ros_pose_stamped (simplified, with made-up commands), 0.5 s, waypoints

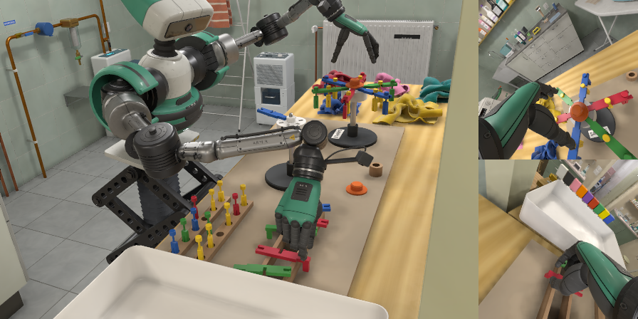R 630 -424 73, 0 0 -100, -1 -100 0, 12, tips 15 28 124, 15 66 126, 6 44 74, -10 40 66, -22 39 60. L 562 274 266, 0 -1 -100, -98 -18 0, 96, tips 15 12 123, 21 -106 124, 4 -106 125, -13 -107 122, -28 -104 102. Base. Camera 851 -1135 640, -40 80 -44, 91 42 -7
right_pose: {position: {x: 0.6296, y: -0.4238, z: 0.0731}, orientation: {x: 1.000, y: -0.003, z: 0.001, w: 0.002}}
right_gripper: {position: 0.0116}
right_thumb: {thumb_x: 0.0147, thumb_y: 0.0281, thumb_z: 0.1241}
right_index: {index_x: 0.0154, index_y: 0.0657, index_z: 0.1255}
right_middle: {middle_x: 0.0061, middle_y: 0.0436, middle_z: 0.0744}
right_ring: {ring_x: -0.0101, ring_y: 0.0400, ring_z: 0.0660}
right_little: {little_x: -0.0216, little_y: 0.0387, little_z: 0.0598}
left_pose: {position: {x: 0.5624, y: 0.2743, z: 0.2662}, orientation: {x: 0.767, y: -0.641, z: 0.003, w: 0.002}}
left_gripper: {position: 0.0960}
left_thumb: {thumb_x: 0.0151, thumb_y: 0.0120, thumb_z: 0.1231}
left_index: {index_x: 0.0211, index_y: -0.1057, index_z: 0.1242}
left_middle: {middle_x: 0.0040, middle_y: -0.1062, middle_z: 0.1253}
left_ring: {ring_x: -0.0125, ring_y: -0.1069, ring_z: 0.1215}
left_little: {little_x: -0.0281, little_y: -0.1044, little_z: 0.1022}
base: {forward: 0.0000, left: 0.0000, turn_left: 0.000}

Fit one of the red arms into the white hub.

right_pose: {position: {x: 0.6287, y: -0.4216, z: 0.0534}, orientation: {x: 1.000, y: -0.003, z: 0.002, w: 0.002}}
right_gripper: {position: 0.0117}
right_thumb: {thumb_x: 0.0148, thumb_y: 0.0289, thumb_z: 0.1247}
right_index: {index_x: 0.0152, index_y: 0.0655, index_z: 0.1255}
right_middle: {middle_x: 0.0061, middle_y: 0.0437, middle_z: 0.0736}
right_ring: {ring_x: -0.0101, ring_y: 0.0400, ring_z: 0.0662}
right_little: {little_x: -0.0211, little_y: 0.0387, little_z: 0.0592}
left_pose: {position: {x: 0.5623, y: 0.2744, z: 0.2662}, orientation: {x: 0.767, y: -0.641, z: 0.003, w: 0.002}}
